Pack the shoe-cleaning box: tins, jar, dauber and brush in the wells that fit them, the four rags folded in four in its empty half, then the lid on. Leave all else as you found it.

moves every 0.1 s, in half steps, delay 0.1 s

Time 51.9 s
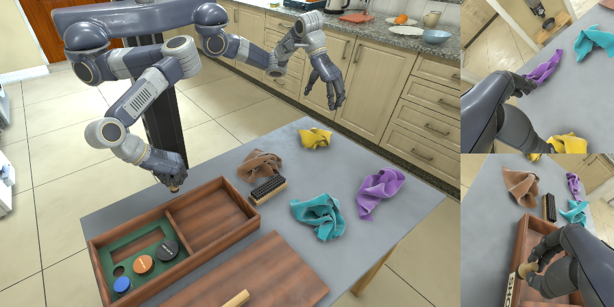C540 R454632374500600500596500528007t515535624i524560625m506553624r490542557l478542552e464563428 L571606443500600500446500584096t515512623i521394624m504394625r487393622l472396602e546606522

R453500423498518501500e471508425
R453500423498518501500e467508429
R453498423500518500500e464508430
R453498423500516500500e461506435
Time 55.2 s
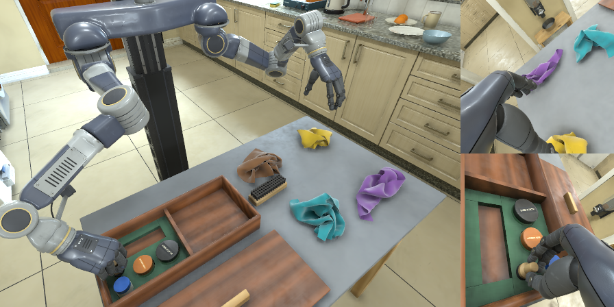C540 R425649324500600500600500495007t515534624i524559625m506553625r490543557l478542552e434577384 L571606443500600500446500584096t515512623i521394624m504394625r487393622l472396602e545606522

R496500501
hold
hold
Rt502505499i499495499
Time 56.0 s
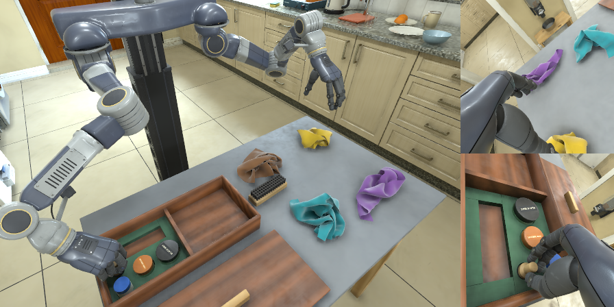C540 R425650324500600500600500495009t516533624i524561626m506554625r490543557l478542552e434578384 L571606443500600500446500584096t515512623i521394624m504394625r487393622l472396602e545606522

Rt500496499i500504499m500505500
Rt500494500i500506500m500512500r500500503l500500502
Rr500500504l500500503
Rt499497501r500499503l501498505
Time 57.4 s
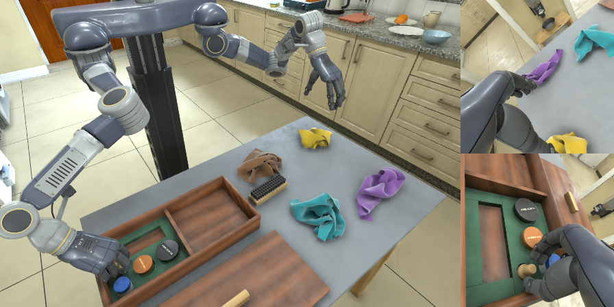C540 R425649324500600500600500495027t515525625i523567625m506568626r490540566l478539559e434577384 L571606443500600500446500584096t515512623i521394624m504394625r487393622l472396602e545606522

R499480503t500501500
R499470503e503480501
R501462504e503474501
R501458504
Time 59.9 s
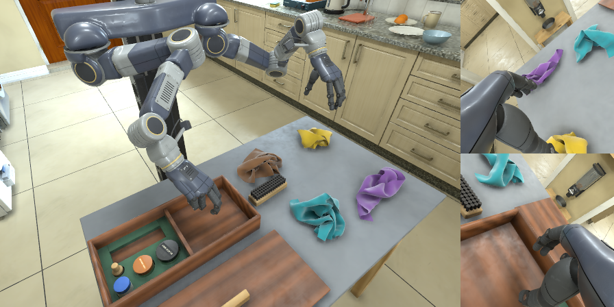C540 R479634361500600500587500451064t515508625i523586625m506586626r490540566l478539560e466561442 L571606443500600500446500584096t515512623i521394624m504394625r487393622l472396602e546606522

R574498551500522500500e498532583
R575500553500522500500e493518572
R574500551499522498500e490526565
R574498551499522498500e489556561
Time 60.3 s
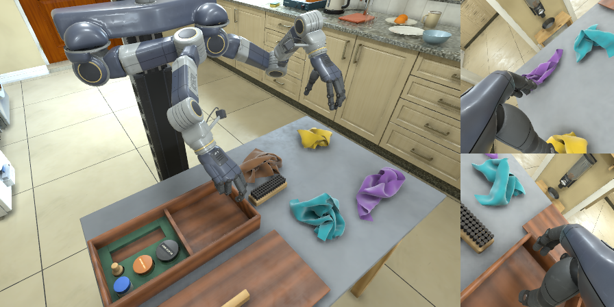C540 R499634374500600500576500435064t515508625i523586625m506586626r490540566l478539560e465567464 L571606443500600500446500584096t515512623i521394624m504394625r487393622l472396602e546606522

R574498551500524500500e488564551
R569502548500524500500
R563504542499522498500
R550508536
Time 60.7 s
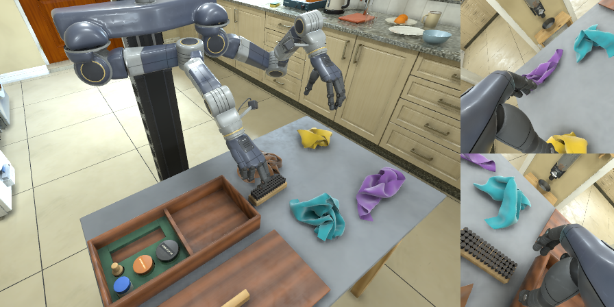C540 R513634383499600500565500424064t515508625i523586625m506586626r490540566l478539560e463576472 L571606443500600500446500584096t515512623i521394624m504394625r487393622l472396602e546606522

R539512527502504499500
R527518518
R517524513
R510528509e501514496
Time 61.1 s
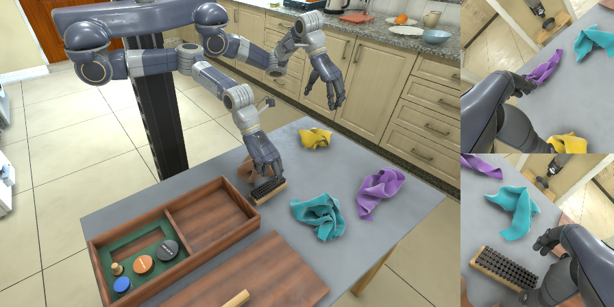C540 R524638390500600500561501420064t515508625i523586625m506586626r490540566l478539560e462582473 L571606443500600500446500584096t515512623i521394624m504394625r487393622l472396602e546606522

R506530506e497512499
R501520502e499512496
Re499504498
hold
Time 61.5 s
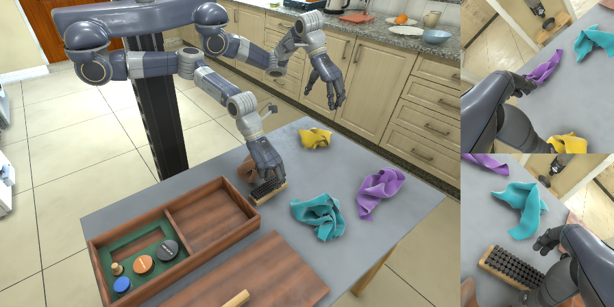C540 R525643391500600501561501420064t515508625i523586625m506586626r490540566l478539560e461584472 L571606443500600500446500584096t515512623i521394624m504394625r487393622l472396602e545606522

hold
R498512501
R499526498
R499532498
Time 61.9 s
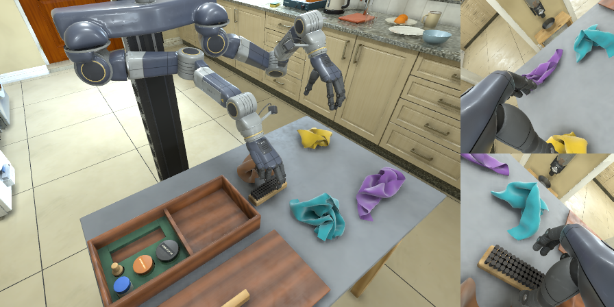C540 R525646391500600501561500421064t515508625i523586625m506586626r490540566l478539560e461586472 L571606443500600500446500584096t515512623i521394624m504394625r487393622l472396602e546606522

R499532498
R500532500
R497530499
R497516499e499508496
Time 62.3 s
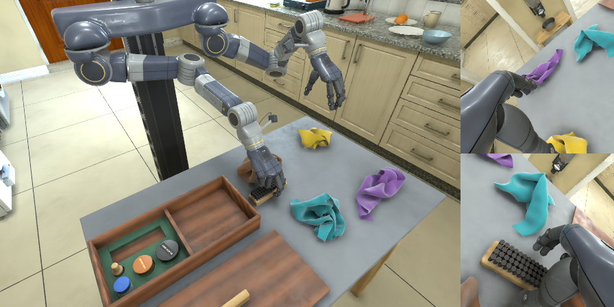C540 R526652390500600500561501420064t515508625i523586625m506586626r490540566l478539560e461589471 L571606443500600500446500584096t515512623i521394624m504394625r487393622l472396602e546606522

R498504501e501498497
R498498501e500496500
hold
Rt500501500i500496500m500496500
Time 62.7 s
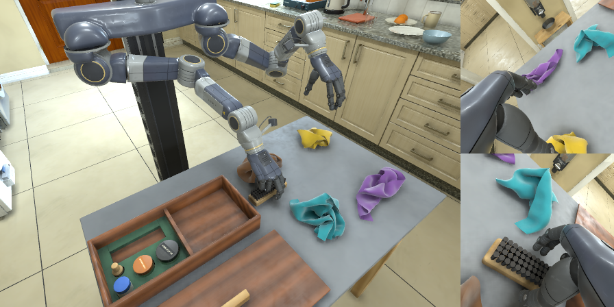C540 R526655390500600500561500420064t515508625i523586625m506586626r490540566l478539560e461590470 L571606443500600500446500584096t515512623i521394624m504394625r487393622l472396602e546606522

Rt500509500i500488500m500488500
Rm500488500
Rt500509500i500488500m500487500
Rt500510500i500489500
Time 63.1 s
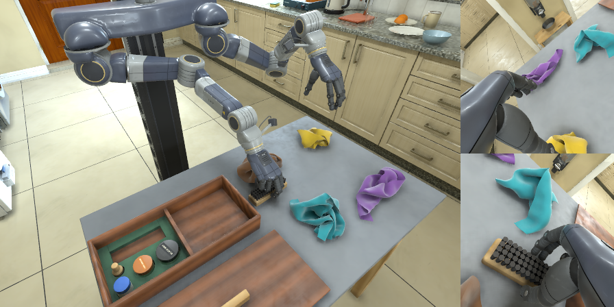C540 R526654390500600500561500420045t515515625i523575626m506574626r490540566l478539560e461590470 L571606443500600500446500584096t515512623i521394624m504394625r487393622l472396602e546606522

Rt500510500i500494500m500494500
Rt500500499i500499499m500498499
Rt501505498i500497499m500496498r500500499l501500499
Rt501506498r500500497l501501498
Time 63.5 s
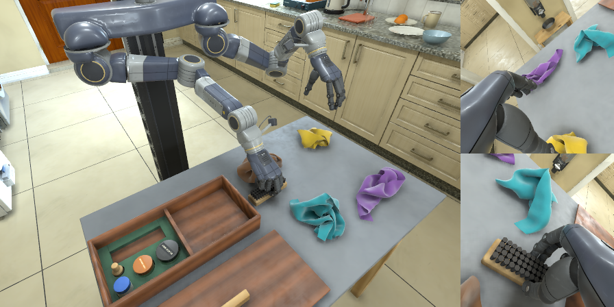C540 R526654390500600500561500420033t515520625i523568625m506568625r490540566l478539560e461590470 L571606443500600500446500584096t515512623i521394624m504394625r487393622l472396602e546606522

Rt501510498i500495499m500494499l501500497
Rt500510498i499495499r500500497l500500497
Rt500511498i499494499m500493498r500500497
Rt501512498l500501498
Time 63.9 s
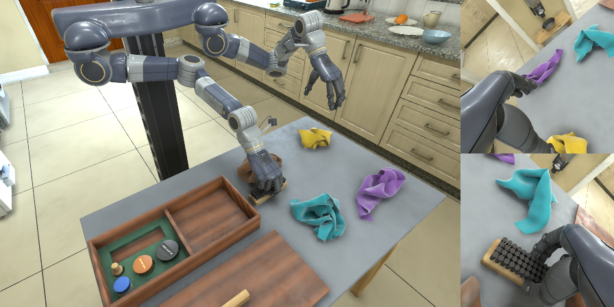C540 R526654390500600500561500420030t515522624i523566625m507567625r490540562l479539556e461590470 L571606443500600500446500584096t515512623i521394624m504394625r487393622l472396602e546606522

R496496501500500500500t501514497i499493498m499492497r500501498
R496476501
R498454501t501516497i499492498m499491497r500501498l500501498
R496444499t501517496m500490497r500501498
R491444499t501519496i499491498r500501498l500501498e504468505
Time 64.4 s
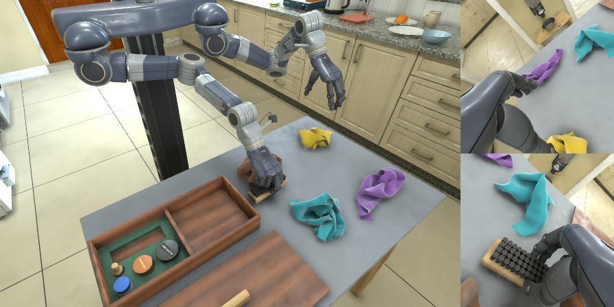C540 R526648390500600500561500420030t515522624i523566625m506567625r490541559l478541554e462586472 L571606443500600500446500584096t515512623i521394624m504394625r487393622l472396602e546606522

R488448496e503470503
R480454492t502520495i499490497m499489495r500501498l500501499e501476504
R471462489e501476504
R461470484e501478502
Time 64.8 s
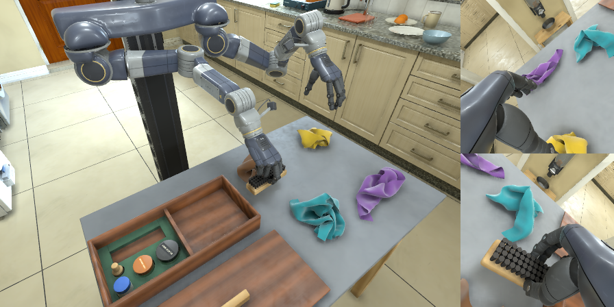C540 R523638389500600500561500420029t514522624i523566625m506567626r490542558l478542552e462581473 L571606443500600500446500584096t515512623i521394624m504394625r487393622l472396602e546606522

R447478476e502480499
R435484469500502500500e502482499
R424494462e503486495
R421496459e506486485 Le498498501
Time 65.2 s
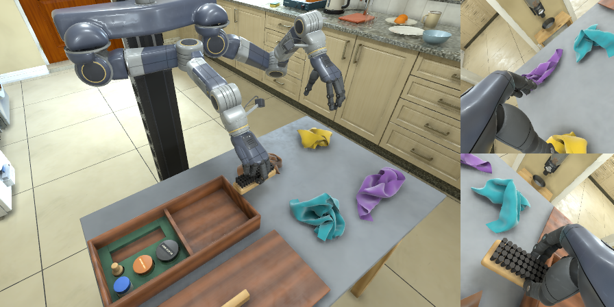C540 R513634384500600500560500420029t514522624i523566625m506567625r490542557l478542552e462577473 L571606443500600500446500584096t515512623i521394624m504394625r487393622l472396602e546606522

R416498459500502500500e506490481
R415498461e506494475
R417498460500502500500e510492473
R417500460e511496465
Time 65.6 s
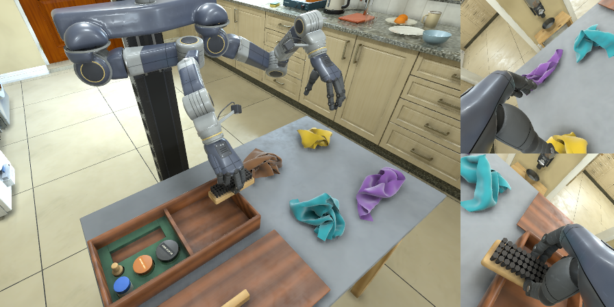C540 R492633373500600500559500419029t514522624i523566625m506567625r490542557l478542552e464574468 L571606443500600500446500584096t515512623i521394624m504394625r487393622l472396602e546606522

R416500459e513500458
R414498459501502502500e511500452
R415498461e510500448
R417498460500502500500e510502442
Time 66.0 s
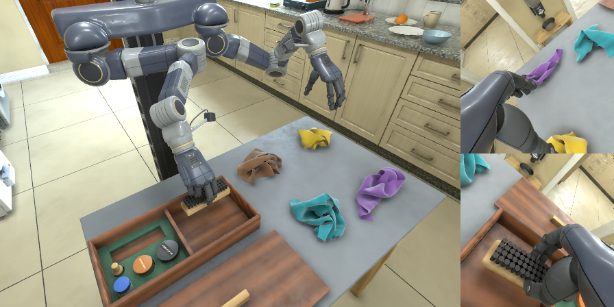C540 R477633365500600500558500419029t514522624i523566625m506567625r490542557l478542552e466573461 L571606443500600500446500584096t515512623i521394624m504394625r487393622l472396602e546606522

R416500459e508500436
R416500459
R417500460500502500500
R417498460e497502427
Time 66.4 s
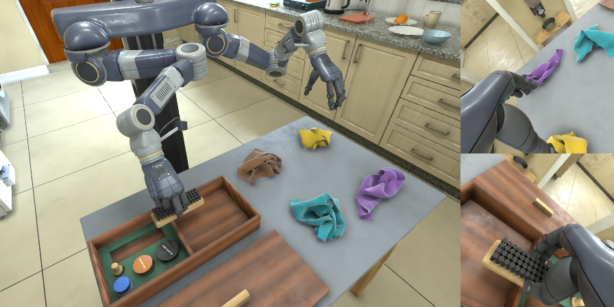C540 R456634355500600500558500418029t514522624i523566625m506567625r490542557l478542552e467574442 L571606443500600500446500584096t515512623i521394624m504394625r487393622l472396602e545606522

R422500463e492500427
R430502467500502500500e487504430
R440506472
R452510478
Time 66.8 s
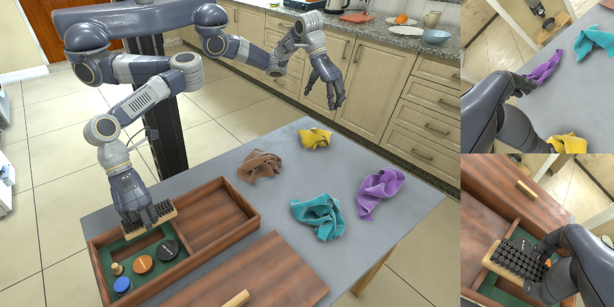C540 R442634348500600500556500417029t514522624i523566625m506567625r490542557l478542552e465575430 L571606443500600500446500584096t515512623i521394624m504394625r487393622l472396602e546606522

R465514484
R475516487
R482520491
R488520496
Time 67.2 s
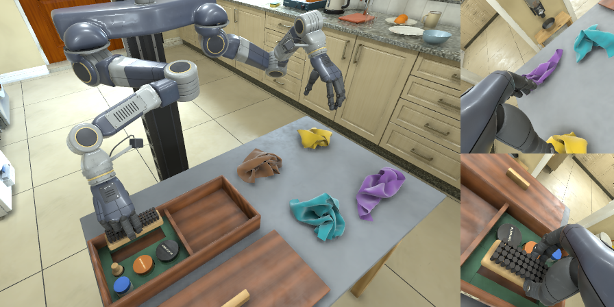C540 R433638343500600500556500417029t514522624i523566625m506567625r490542557l478542552e462578421 L571606443500600500446500584096t515512623i521394624m504394625r487393622l472396602e546606522

R494522500e495506491
R498522501
R498522501
R496522501
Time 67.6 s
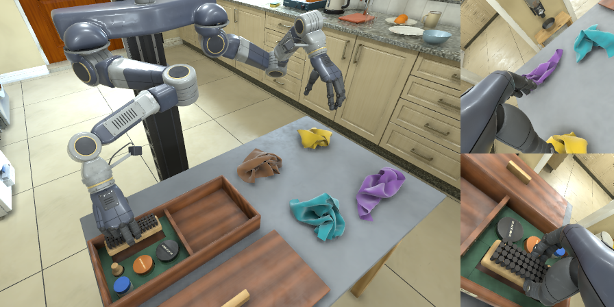C540 R433642343500600500556500417029t514522624i523566625m506567625r490542557l478542552e462580420 L571606443500600500446500584096t515512623i521394624m504394625r487393622l472396602e546606522

R498512501
R498502501
hold
hold
R498504501
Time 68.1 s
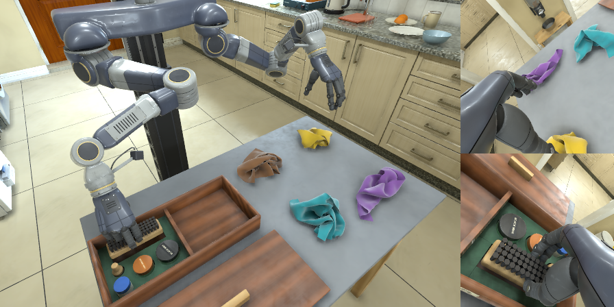C540 R433645343500600500556500417029t514522624i523566625m506567625r490542557l478542552e462582420 L571606443500600500446500584096t515512623i521394624m504394625r487393622l472396602e546606522

R498510501
R496512501
R496510501
R496508501499500498500
